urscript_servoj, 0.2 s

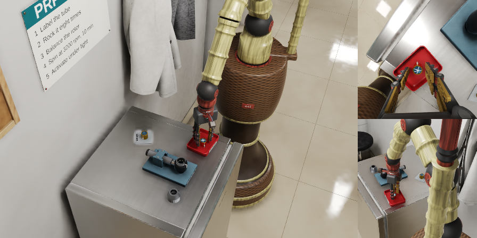R joints 23 19 36 95 0 30 131, 515 -203 44, -1 0 -100, 44 -90 -1, 48. Torso joints 271. Base. Camera 1718 -182 1336, -71 -8 -70, -12 99 2
servoj([0.3986, 0.3274, 0.6268, 1.6585, 0.0025, 0.5318, 2.2866])
rq_move(162)
set_torso([0.271])
set_base([0.000, 0.000, 0.0000])

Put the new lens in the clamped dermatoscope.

servoj([0.4094, 0.2934, 0.6033, 1.6669, 0.0033, 0.5814, 2.2928])
